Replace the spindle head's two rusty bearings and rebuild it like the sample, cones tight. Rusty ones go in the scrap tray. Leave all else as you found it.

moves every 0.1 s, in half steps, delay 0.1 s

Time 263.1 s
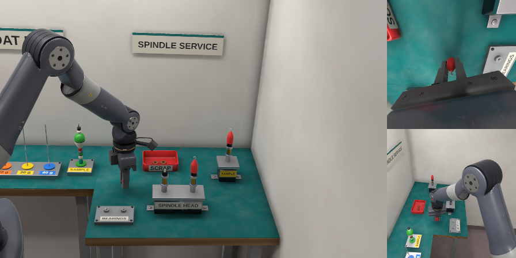C528 R459720567500600500537500407019e418600525

R510426492500466500500
R515428488500466500500
R518432485500464500500
R525438482500464500500
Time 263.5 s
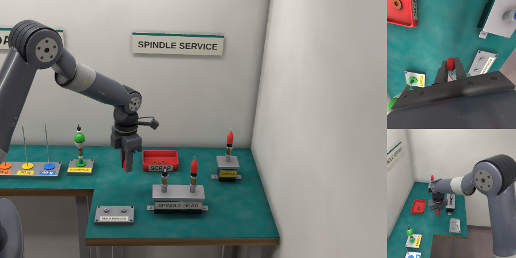C528 R461704565500600500559500419019e414594518

R531444479500464500500
R536452475500466500500
R537458474500466500500
R541462471500466500500
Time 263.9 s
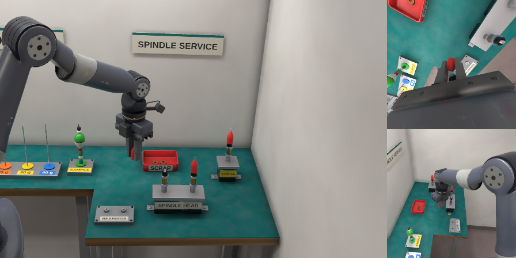C528 R467692561500600500579500438019e413591513

R548468468500464500500
R553474464500464500500
R559476461500466500500
R560480459500466500500
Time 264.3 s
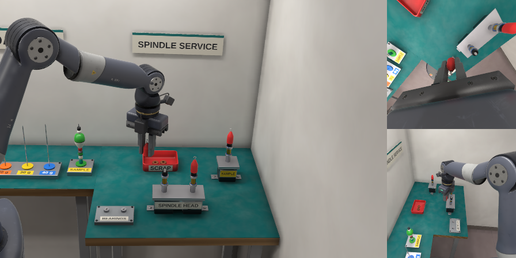C528 R478685554500600500592500461019e416591509

R557486460500466500500
R541498471501472498500
R521510485501480498500
R507514493500488500500
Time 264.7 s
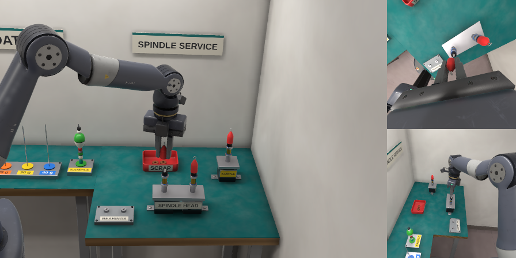C528 R489682547499600500599501485019e422593507

R499512497500496500500
R498506499
hold
hold
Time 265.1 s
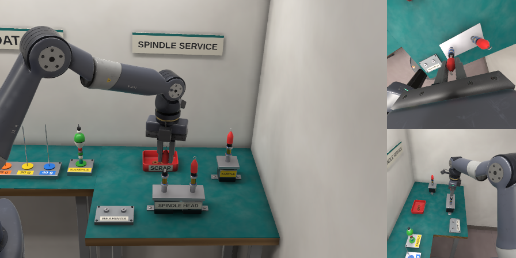C528 R490685546500600500599500490019e423594507

hold
R498508499
R497520498
R498528496
R498528496
